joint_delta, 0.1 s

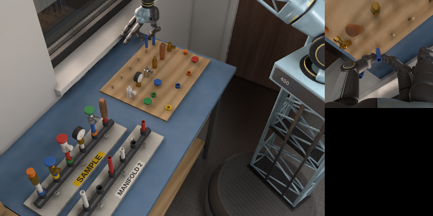R joints 69 62 -13 75 20 44 -69, 260 -790 111, 4 -1 -100, 94 -35 4, 8, tips 0 -17 175, 30 112 168, 0 14 178, -30 113 166. Torso joints 709. Base. Camera 1024 362 1154, -40 -52 -75, -81 59 2

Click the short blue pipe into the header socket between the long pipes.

R500499500499499502501492t500527486i500496502m500458474r500492505 B500500500
